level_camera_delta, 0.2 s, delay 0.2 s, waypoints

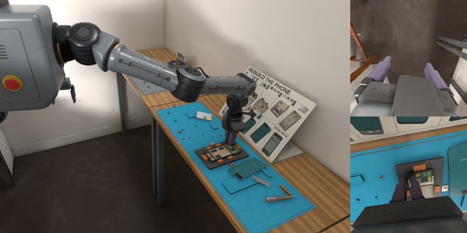R 267 715 903, 0 100 0, 44 0 -90, 16. L -566 681 1167, 0 100 0, 98 0 18, 94. Base. Camera 1572, 2 55 84, 100 -3 0

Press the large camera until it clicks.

R500509501500499500500 L500500500 B500500500
